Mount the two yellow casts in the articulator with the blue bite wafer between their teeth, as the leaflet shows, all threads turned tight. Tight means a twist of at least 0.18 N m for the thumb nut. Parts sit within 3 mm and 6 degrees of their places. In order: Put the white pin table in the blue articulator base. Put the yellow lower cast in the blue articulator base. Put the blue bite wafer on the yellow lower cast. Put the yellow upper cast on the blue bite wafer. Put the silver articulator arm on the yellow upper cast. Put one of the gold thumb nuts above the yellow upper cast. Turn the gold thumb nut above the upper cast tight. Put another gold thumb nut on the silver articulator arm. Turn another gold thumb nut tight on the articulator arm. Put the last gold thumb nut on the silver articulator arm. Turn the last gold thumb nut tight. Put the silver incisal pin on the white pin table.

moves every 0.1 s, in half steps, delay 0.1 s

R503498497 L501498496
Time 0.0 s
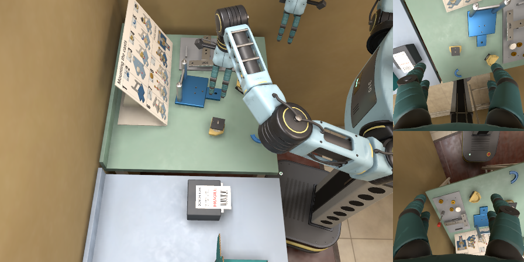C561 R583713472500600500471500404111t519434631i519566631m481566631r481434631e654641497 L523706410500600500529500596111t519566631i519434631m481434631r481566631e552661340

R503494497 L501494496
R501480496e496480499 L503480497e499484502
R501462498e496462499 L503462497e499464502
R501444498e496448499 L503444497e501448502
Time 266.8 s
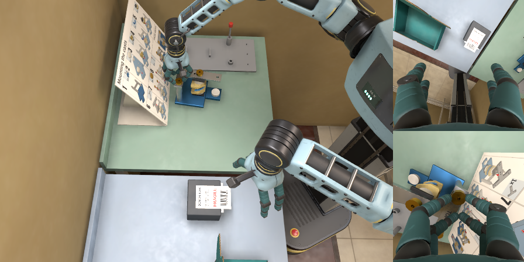C561 R486748441500600500406500467022t519481630i519520631m481508627r481493627e547645444 L538688317500600500456500590111t519566631i519434631m481434631r481566631e607643284

R501498498500480500500
Rt500499500m500507501r500493501
Rm500509502r500491502
Rt500500501m500510503r500490503
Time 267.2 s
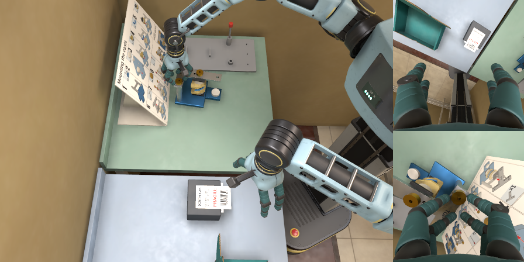C561 R486748441500600500410500456030t519477630i519523631m481513628r481487628e547646445 L539688317500600500456500590111t519566631i519434631m481434631r481566631e607643284

Rm500508503r500492503
Rt500499500
Rm500503501r500497501
hold
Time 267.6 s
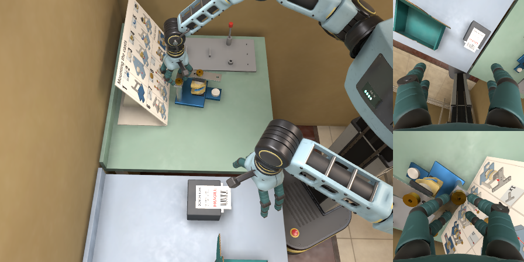C561 R486748441500600500410500456030t519477631i519523631m481522631r481478631e547646445 L539688317500600500456500590111t519566631i519434631m481434631r481566631e607643284

Rt500505500i500494500m500495500r500504500
R504496499500502500500t500504500m500495500
R504496499500506500500t500504500
R506498500500516500500t500504500i500499499m500495500r500504500
R508498500501524502500t500504500i500500499r500504500
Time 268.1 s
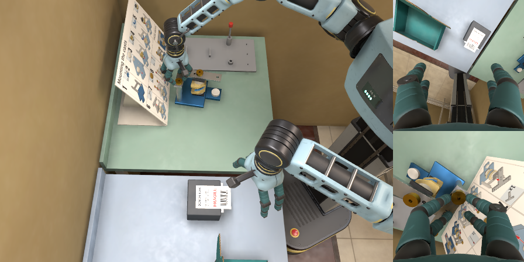C561 R486748441500600500410500457023t519480631i519520632m481518631r481481631e547646445 L538688317500600500456500590111t519566631i519434631m481434631r481566631e607643284

R508498500499522502500t500501500i500495499r500502500
R506498500500514500500t500504498i500488496m500493497r500507497
R504498499500508500500t500508497i500482494m500488495r500512495
Rt500509496i500481493m500487494r500513494
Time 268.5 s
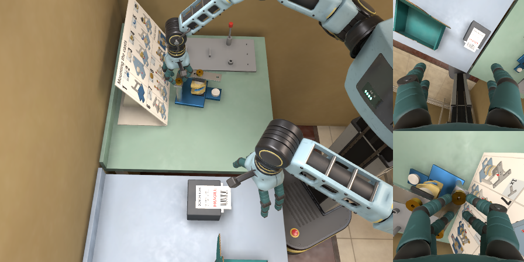C561 R486748441500600500405500469021t519482631i519519631m481513630r481486630e547645444 L539688317500600500456500590111t519566631i519434631m481434631r481566631e607643284

R504496499t500510496i500481493m500490495r500510496
Rm500494497
Rt500510497m500495498
hold
hold
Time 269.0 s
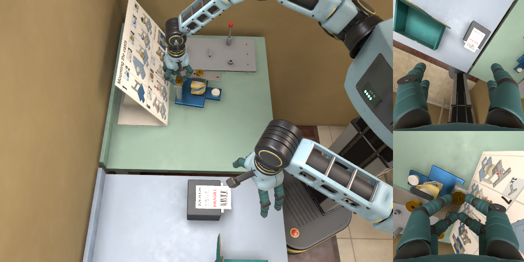C561 R486748441500600500405500470019t519482630i519518631m481506627r481493627e547645444 L538688317500600500456500590111t519566631i519434631m481434631r481566631e608643284

R504496499500498500500t500505498i500491497m500498499r500502499
R504496499500494500500t500500499i500501500m500500499r500499500
R502496499500488500500t500498500i500502500m500502500r500498500
R501496498500482500500t500496500i500504500m500504500r500496500
R501498498500480500500t500496500i500504499m500504500r500496500
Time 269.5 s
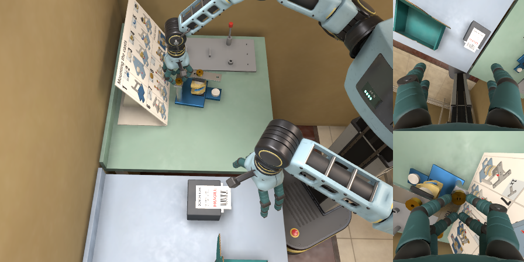C561 R486748441500600500407500464024t519480630i519521631m481508627r481491627e547645444 L539688317500600500456500590111t519566631i519434631m481434631r481566631e608643284

R501498498500482500500i500503500
Rt500499500m500510502r500491502
Rt500499501m500511503r500490503
Rm500511503r500490503
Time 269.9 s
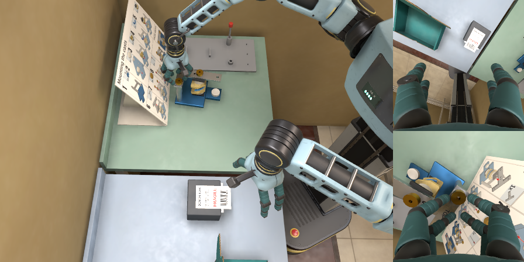C561 R486748441500600500410500457030t519477630i519524631m481516628r481484628e547645445 L538688317500600500456500590111t519566631i519434631m481434631r481566631e607643284

hold
Rm500505501r500496501
Rm500503501r500497501
hold
R504498499t500505500i500495500m500497501r500503501
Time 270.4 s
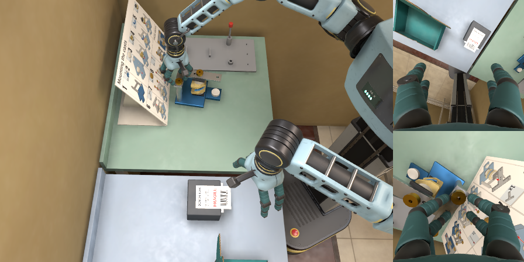C561 R486748441500600500410500457031t519476631i519524631m481523631r481477631e547645445 L539688317500600500456500590111t519566631i519434631m481434631r481566631e607643284

R504498499500502500500
R504498499500506500500t500505500i500495500m500496500r500505500
R506498500500516500500t500505500i500495500m500495500r500505500
R508498500500524500500t499500500i500499500m500495500r500505500
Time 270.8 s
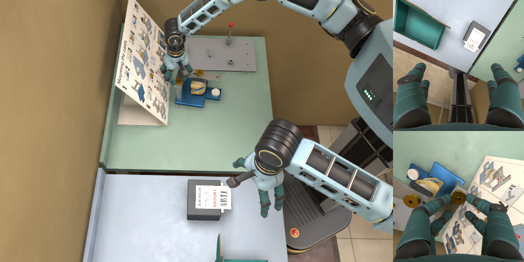C561 R486748441500600500409500459023t519481631i519520631m481520631r481481631e547645445 L539688317500600500456500590111t519566631i519434631m481434631r481566631e607643284

R508498500500522500500t500501500i500498500m500497500r500502500
R506498500502514501500t500505498i500492497m500495498r500505498
Rt500509497i500486495m500490496r500510496
Rt500512496i500481493m500486494r500514494
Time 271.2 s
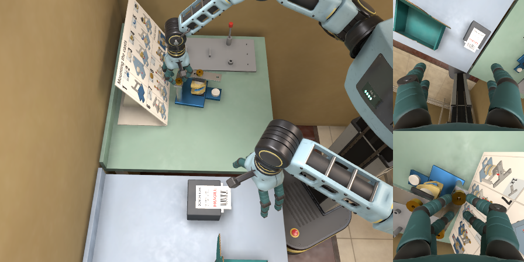C561 R486748441500600500405500470020t518482631i519519631m481514630r481487630e547645444 L538688317500600500456500590111t519566631i519434631m481434631r481566631e607643284

Rt500511496i500482493m500489495
Rt500511496i500482493m500493497r500508497
Rt500511496r500505498
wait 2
R502498499500498500500t500506498i500491497m500498499r500502499
R502498501500496500500t500500499i500501500m500499500r500499500
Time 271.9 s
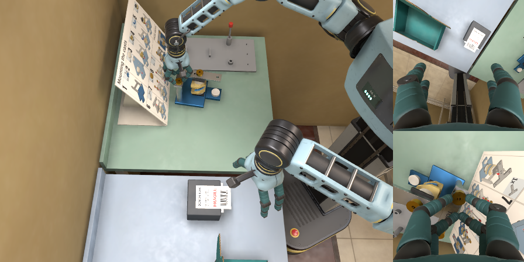C561 R486748441500600501405500470019t518483631i519519631m481507627r481494627e547645444 L538688317500600500456500590111t519566631i519434631m481434631r481566631e607643284

R502498501500490500500t500498500i500502500m500502500r500498500
R501498498499484502500t500496500i500504500m500504500r500496500
R501498498500480500500t500494501i500506500m500510502r500490502
R501498498500480500500t500494501m500512503r500488503
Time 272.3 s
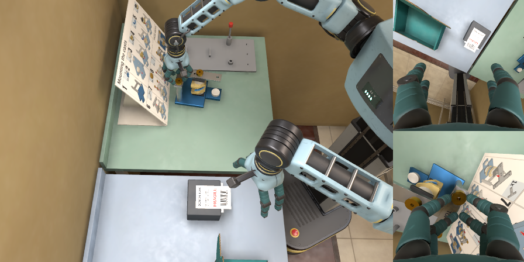C561 R486748441500600500407500462027t518479631i519523631m481510627r481490628e547645444 L539688317500600500456500590111t519566631i519434631m481434631r481566631e607643284

Rt500497500i500501500m500512503r500488503
Rr500491502
Rm500505501
Rm500503501
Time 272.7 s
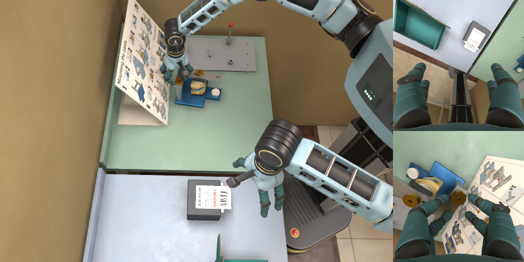C561 R486748441500600500410500457032t518476631i519524631m481521630r481479630e547645444 L538688317500600500456500590111t519566631i519434631m481434631r481566631e607643284

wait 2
R504496499500502500500t500505500i500495500m500496500r500504500
R504496499500506500500
R506496500500516500500i500495500m500495500
R506498500500524500500t500505500i500495500m500495500r500504500
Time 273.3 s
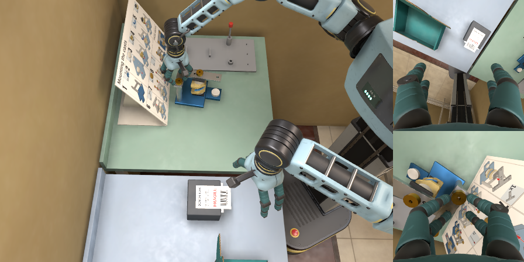C561 R486748441500600500409500459024t518480631i519521631m481520631r481480631e547645444 L538688317500600500456500590111t519566631i519434631m481434631r481566631e607643284

R506498500499522502500t500505500i500499499m500496500r500504500
R506498500499514502500t500499500m500496500
Rt500502499i500495498m500498499
R502498499500502500500t500506498i500488497m500493498r500506498
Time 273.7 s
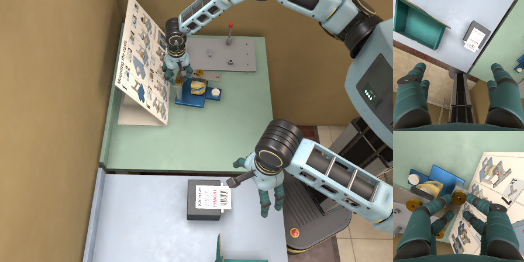C561 R486748441500600500405500470023t518481631i519521631m481515631r481484631e547644444 L539688317500600500456500590111t519566631i519434631m481434631r481566631e607643284

Rt500511496i500482494m500487494r500512495
Rt500511496i500482493m500487494r500513494
Rt500512496i500482494m500490496r500510496
hold
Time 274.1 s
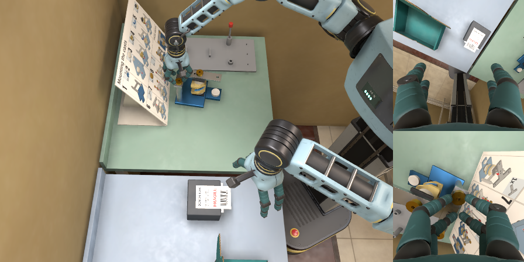C561 R486748441500600500405500470019t518483631i519518631m481506627r481493627e547645444 L539688317500600500456500590111t519566631i519434631m481434631r481566631e607643284

hold
R502496499500498500500t500506498i500491497m500498499r500502499
R502496499500496500500t500499500i500500499m500500499r500500499
R502496499500490500500t500498500i500502500m500502500r500498500
R501498498500484500500t500496500i500504500m500504500r500496500
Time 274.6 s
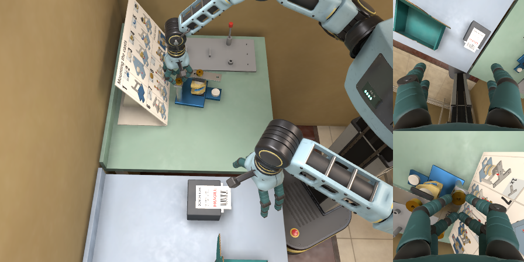C561 R486748441500600500405500469022t518481631i519520631m481506627r481492627e547645444 L539688317500600500456500590111t519566631i519434631m481434631r481566631e607643284

R501498498500480500500t500494500i500505500m500510502r500491502
R501498498500480500500t500494500m500513503r500489503
Rt500498500i500502500m500512503r500489503
Rm500509502r500492502
